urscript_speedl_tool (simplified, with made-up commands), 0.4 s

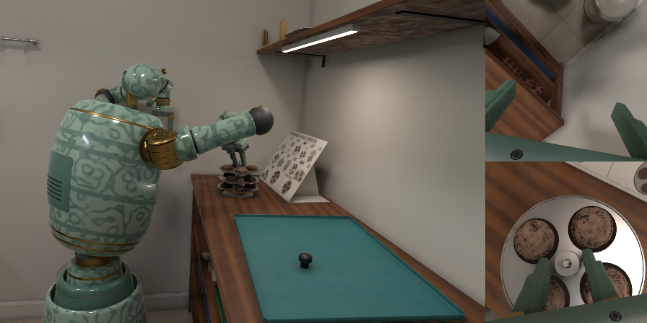R 6 305 1521, 27 87 41, 84 -1 -54, 37. L -362 209 1662, 0 100 0, -73 0 69, 110. Base. Camera 450, 1 19 98, 100 -6 0

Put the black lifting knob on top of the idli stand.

right: speedl(in_tool([-0.083, 0.049, -0.150, 0.01, -0.04, 0.01]), a=5)
right: rq_move(129)
left: speedl(in_tool([0.000, 0.000, 0.000, 0.00, 0.00, 0.00]), a=5)
left: rq_move(0)
set_base([0.000, 0.000, 0.000])
